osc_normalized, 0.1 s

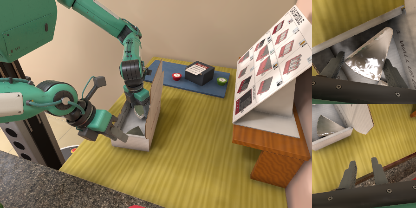R 563 -240 187, 44 36 -82, 90 -25 37, 30. L 518 57 43, 7 12 -99, 87 -49 0, 77. Base. Camera 771 -601 617, -21 76 -61, 96 27 0

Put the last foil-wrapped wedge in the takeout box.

[0.000, 0.000, 0.000, 0.000, 0.000, 0.000, 0.45, -0.001, -0.002, -0.041, 0.000, 0.000, 0.000, -0.36, 0.000, 0.000, 0.000]
